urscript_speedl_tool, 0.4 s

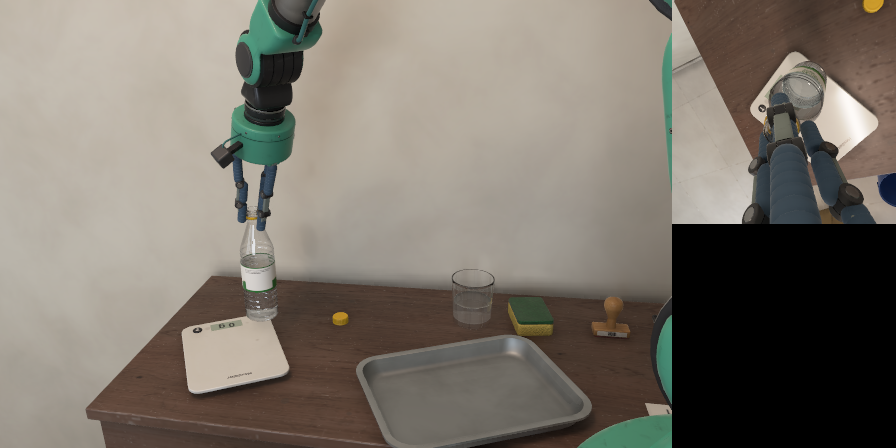R -160 366 1018, -20 94 29, 98 17 12, 29. Camera 614, -2 36 93, 100 5 0

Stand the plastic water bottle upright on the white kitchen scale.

speedl(in_tool([-0.133, -0.109, -0.019, 0.05, -0.04, -0.16]), a=5)
rq_move(219)
